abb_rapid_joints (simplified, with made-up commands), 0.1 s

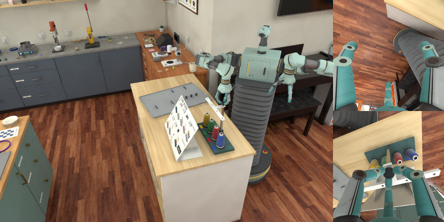R joints 109 30 -96 88 -112 115 -153, 532 -152 310, 0 0 -100, 99 -13 0, 21, tips 0 -17 146, 16 10 146, -16 10 146. L joints 117 45 -87 113 -109 128 -64, 404 207 377, 0 0 -100, 0 -100 0, 142, tips 0 82 147, 71 -41 147, -71 -41 147. Torso joints 439. Base. Camera 1945 140 1232, -73 -38 -57, -43 90 -5
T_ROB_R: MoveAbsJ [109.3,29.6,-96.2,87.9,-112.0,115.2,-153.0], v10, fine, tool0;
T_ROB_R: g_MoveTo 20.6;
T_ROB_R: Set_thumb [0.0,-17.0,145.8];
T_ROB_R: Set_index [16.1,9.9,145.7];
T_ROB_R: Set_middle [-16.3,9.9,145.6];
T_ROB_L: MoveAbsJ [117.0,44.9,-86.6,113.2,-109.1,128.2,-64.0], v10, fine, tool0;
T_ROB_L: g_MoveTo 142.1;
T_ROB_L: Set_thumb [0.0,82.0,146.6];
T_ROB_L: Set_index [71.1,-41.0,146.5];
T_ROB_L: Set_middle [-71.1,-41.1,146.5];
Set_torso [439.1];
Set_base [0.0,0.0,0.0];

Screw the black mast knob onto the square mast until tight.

T_ROB_R: MoveAbsJ [108.7,29.7,-96.2,88.2,-112.2,114.7,-152.6], v30, fine, tool0;
T_ROB_R: g_MoveTo 5.9;
T_ROB_R: Set_thumb [0.0,-2.2,138.6];
T_ROB_R: Set_index [-2.5,-1.2,134.5];
T_ROB_R: Set_middle [2.6,-0.3,135.2];
T_ROB_L: MoveAbsJ [117.0,44.8,-86.7,113.1,-109.1,128.2,-64.0], v10, fine, tool0;
